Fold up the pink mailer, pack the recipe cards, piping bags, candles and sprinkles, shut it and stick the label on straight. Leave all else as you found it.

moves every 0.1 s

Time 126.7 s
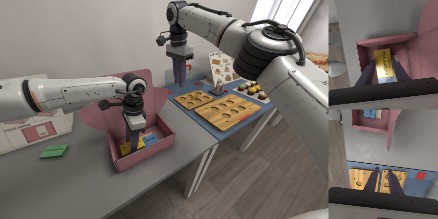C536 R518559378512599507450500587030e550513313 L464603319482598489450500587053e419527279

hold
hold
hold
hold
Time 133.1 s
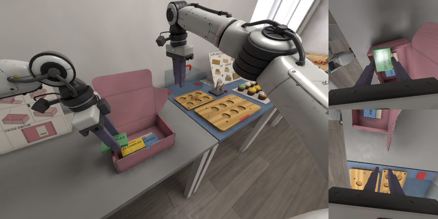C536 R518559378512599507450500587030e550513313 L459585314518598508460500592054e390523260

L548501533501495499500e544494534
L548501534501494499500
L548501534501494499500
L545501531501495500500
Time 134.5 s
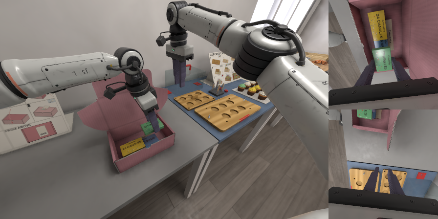C536 R518559378512599507450500587030e550513313 L488585333518598510450500587054e418522277

hold
hold
L500514500
L499529500
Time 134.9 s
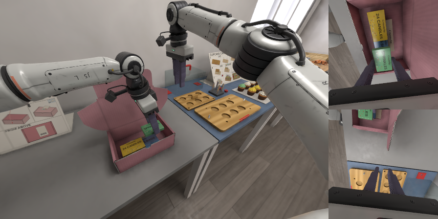C536 R518559378512599507450500587030e550513313 L488590333518598510451500587054e418523278

L499535500
L499532501
L500524500
L500515500500500500514
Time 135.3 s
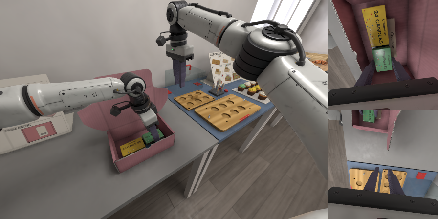C536 R518559378512599507450500587030e550513312 L488602333518598510451500587054e417530279

L500507500
hold
hold
hold
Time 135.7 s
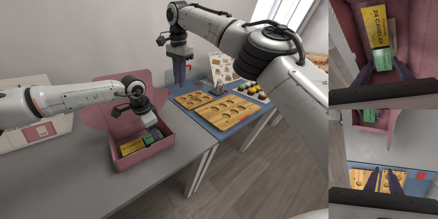C536 R518559378512599507450500587030e550513313 L488603333518598510451500587068e417531279

hold
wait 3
L500498500
L500493500
L500482500
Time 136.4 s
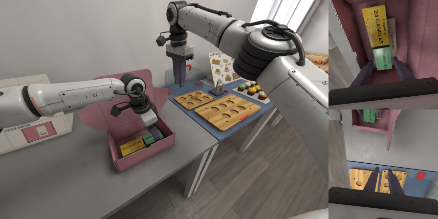C536 R518559378512599507450500587030e550513313 L488601333518598510451500587068e417530279

L498471500500500500462
L489460494499500501500
L479454488498500502500
L465461480498500504500
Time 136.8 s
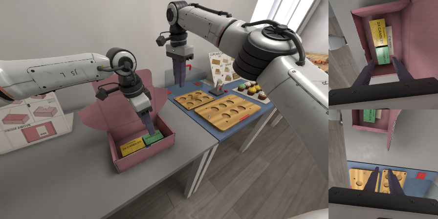C536 R518559378512599507450500587030e550513313 L481583329516598510450500587051e414522276

L453471472496500506500
L448476470496500506500e468481475
L448477469496500506500
L447477468495500506500
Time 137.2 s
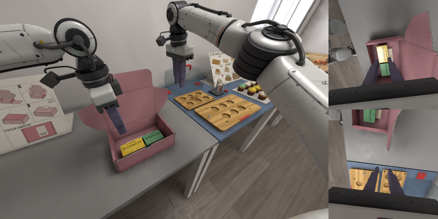C536 R518559378512599507450500587030e550513313 L462573318508599506450499587030e399514265

L447477469495500506500
L447477470495500507500
L446478474495500507500
L446481491495500507500e488493482
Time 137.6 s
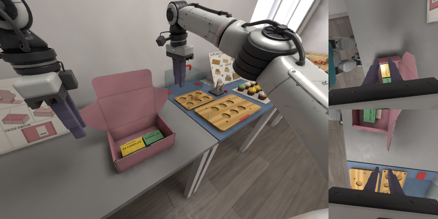C536 R518559378512599507450500587030e550513313 L435562305498600499450500587030e388511252

L447486511495500508500e502487493
L454493533495500508500e519483509
L464498544496500507500e528488522
L480500531
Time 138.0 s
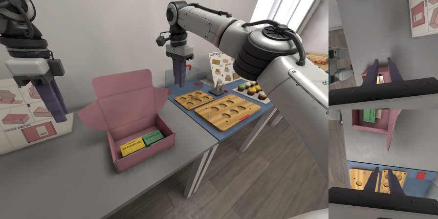C536 R518559378512599507450500587030e550513312 L417559318489599493450501587030e393506254

L493501511
L498501502
hold
R496501498 L501501502500500501500
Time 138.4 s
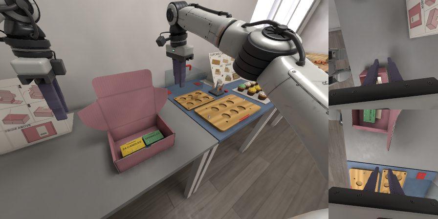C536 R518559378512599507451500587030e550513313 L417559319488599493450500587030e395506256

R476503485500501500500 L509504506500501501500
R456506473 L518507511500502500500
R456508473500501500500 L524508515
R466508480499501500470 L527507515500501500470
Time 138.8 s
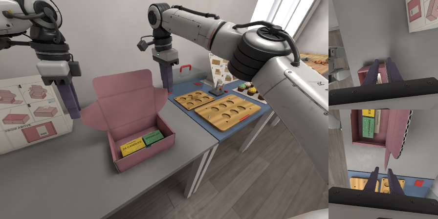C536 R502562368512599507452499588030e547514312 L425562325488599493452500588030e400507261

R479506488 L522505512
R487503493e493498497 L513504507
R494501497 L505502503
R498500499 L502500501
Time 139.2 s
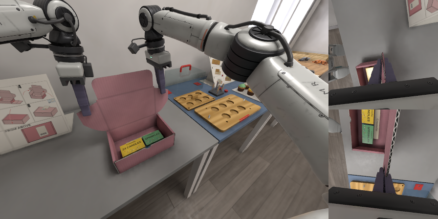C536 R497563365512599507452500588002e543514312 L430563327487599493452500588011e405508265

hold
R500501499 L501500500500499500500
R501502497501504501500 L502501497501493500500
R502502495501510501500 L504501494501486500500
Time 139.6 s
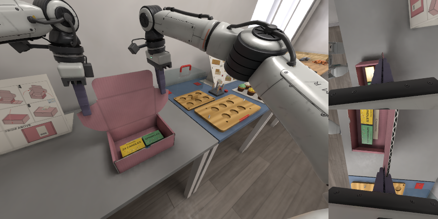C536 R497563365512599507456498590002e544513312 L430563326487599493446499584002e405507265

R503502493500518501500 L505501494501479500500
R502502491499525500500 L507501493500474499500
R502502488499533500500 L509501493500467499500e502496498
R500502486499539501500 L512501493500461499500e503494498
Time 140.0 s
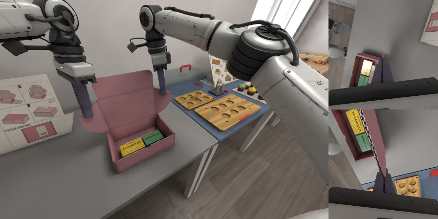C536 R498563361513599503489498599002e546513312 L433563323491599490419498559002e405506264

R498502485499542501500 L514501495500458499500
R496502485499543501500e502498499 L515501497500457499500
R494503485500543501500e505497499 L516502498501458499500
R493503486501541502500e510498501 L516502499502459500500
